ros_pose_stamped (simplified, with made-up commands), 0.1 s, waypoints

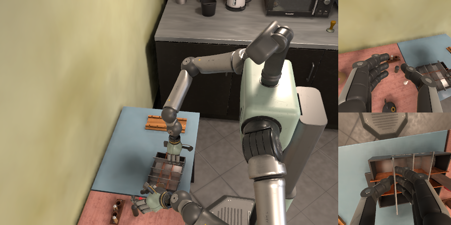R 420 -39 896, -1 13 -99, 7 99 13, 0, tips 0 -8 144, 23 7 146, 0 6 147, -23 6 146. L 503 301 1111, 77 -27 -57, -33 -94 -1, 26, tips 0 23 145, 23 -21 146, 0 -21 146, -23 -21 146. Base. Camera 233 844 2208, 15 -68 -72, -98 -17 -5
right_pose: {position: {x: 0.4202, y: -0.0386, z: 0.8959}, orientation: {x: -0.034, y: -0.997, z: -0.067, w: 0.006}}
right_gripper: {position: 0.0000}
right_thumb: {thumb_x: 0.0000, thumb_y: -0.0078, thumb_z: 0.1443}
right_index: {index_x: 0.0230, index_y: 0.0069, index_z: 0.1462}
right_middle: {middle_x: 0.0000, middle_y: 0.0062, middle_z: 0.1467}
right_ring: {ring_x: -0.0230, ring_y: 0.0061, ring_z: 0.1463}
left_pose: {position: {x: 0.5027, y: 0.3013, z: 1.1115}, orientation: {x: 0.874, y: -0.153, z: 0.455, w: 0.074}}
left_gripper: {position: 0.0263}
left_thumb: {thumb_x: 0.0000, thumb_y: 0.0230, thumb_z: 0.1451}
left_index: {index_x: 0.0230, index_y: -0.0208, index_z: 0.1464}
left_middle: {middle_x: 0.0000, middle_y: -0.0210, middle_z: 0.1465}
left_ring: {ring_x: -0.0230, ring_y: -0.0210, ring_z: 0.1462}
base: {forward: 0.0000, left: 0.0000, turn_left: 0.000}

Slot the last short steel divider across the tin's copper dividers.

right_pose: {position: {x: 0.4190, y: -0.0383, z: 0.8791}, orientation: {x: -0.033, y: -0.997, z: -0.065, w: -0.008}}
right_thumb: {thumb_x: 0.0000, thumb_y: 0.0215, thumb_z: 0.1251}
right_index: {index_x: 0.0230, index_y: -0.0081, index_z: 0.1385}
right_middle: {middle_x: 0.0000, middle_y: -0.0137, middle_z: 0.1367}
right_ring: {ring_x: -0.0230, ring_y: -0.0106, ring_z: 0.1375}
left_pose: {position: {x: 0.5033, y: 0.3011, z: 1.1113}, orientation: {x: 0.874, y: -0.154, z: 0.455, w: 0.073}}
left_gripper: {position: 0.0268}
left_thumb: {thumb_x: 0.0000, thumb_y: 0.0230, thumb_z: 0.1455}
left_index: {index_x: 0.0230, index_y: -0.0201, index_z: 0.1460}
left_middle: {middle_x: 0.0000, middle_y: -0.0211, middle_z: 0.1464}
left_ring: {ring_x: -0.0230, ring_y: -0.0209, ring_z: 0.1459}
base: {forward: 0.0001, left: 0.0005, turn_left: 0.000}
